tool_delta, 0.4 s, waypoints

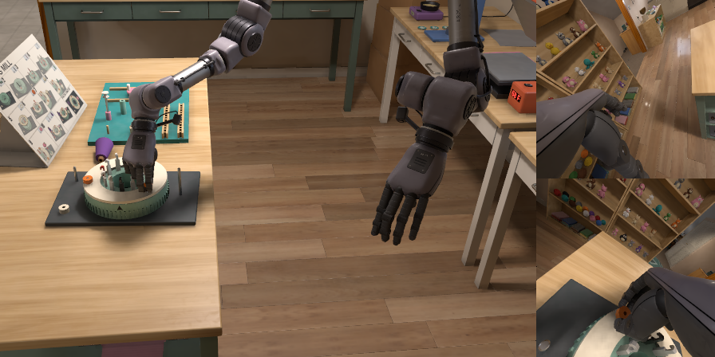R -289 851 1257, -2 100 -1, -4 -1 -100, 17, tips 15 30 125, 22 62 125, 5 62 125, -12 43 56, -28 40 51. L 249 620 832, 0 100 0, 62 0 78, 96, tips 15 12 123, 26 -105 124, 5 -106 125, -16 -106 122, -40 -102 103. Base. Camera 947, 2 55 84, 100 -3 0

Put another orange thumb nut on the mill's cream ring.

R500500502500500500485t501512497i500496499m500491496r500500500l500500500 L500500500t500500500
